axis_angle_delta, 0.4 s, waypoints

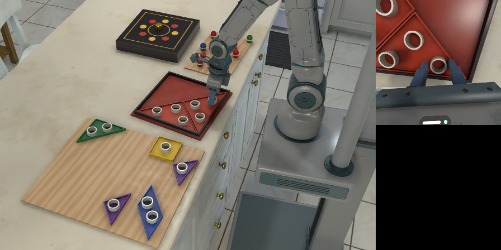R 369 -51 33, 11 0 -99, -1 -100 -1, 41. Base. Camera 142 1175 1096, 18 -70 -69, -97 -25 0

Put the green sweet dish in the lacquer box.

position: 1.0 0.8 2.1; rotation: 0.60 -0.58 -0.55 0.1; gripper: 4.6
base: 0.0 0.0 0.0
